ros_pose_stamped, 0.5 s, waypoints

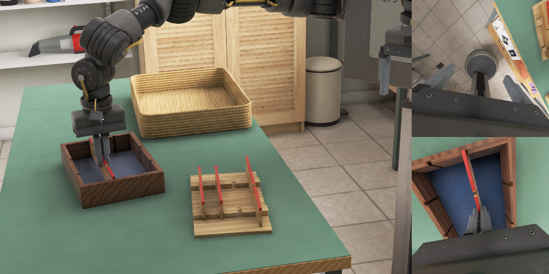R 628 -502 894, 0 0 -100, 86 -50 0, 4. L 372 106 1087, 0 0 -100, 0 -100 0, 110. Base. Camera 1557 596 1511, -71 -60 -37, -63 77 -4
right_pose: {position: {x: 0.6282, y: -0.5025, z: 0.8938}, orientation: {x: 0.867, y: 0.499, z: 0.001, w: 0.000}}
right_gripper: {position: 0.0039}
left_pose: {position: {x: 0.3722, y: 0.1060, z: 1.0875}, orientation: {x: 1.000, y: 0.001, z: 0.000, w: 0.000}}
left_gripper: {position: 0.1100}
base: {forward: 0.0000, left: 0.0000, turn_left: 0.000}

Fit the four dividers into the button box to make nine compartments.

right_pose: {position: {x: 0.6277, y: -0.5018, z: 0.8841}, orientation: {x: 0.866, y: 0.500, z: 0.001, w: 0.000}}
right_gripper: {position: 0.0003}
left_pose: {position: {x: 0.3720, y: 0.1064, z: 1.0873}, orientation: {x: 1.000, y: 0.001, z: 0.000, w: 0.000}}
base: {forward: 0.0001, left: 0.0000, turn_left: 0.000}
